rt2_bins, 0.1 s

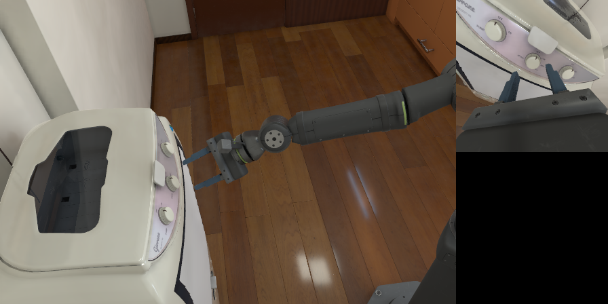R 633 496 1169, 63 63 -44, 72 -28 63, 56. Camera 124 879 1904, 48 -48 -73, -77 -63 -9

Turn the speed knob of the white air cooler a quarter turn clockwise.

0 135 134 123 129 128 129 126
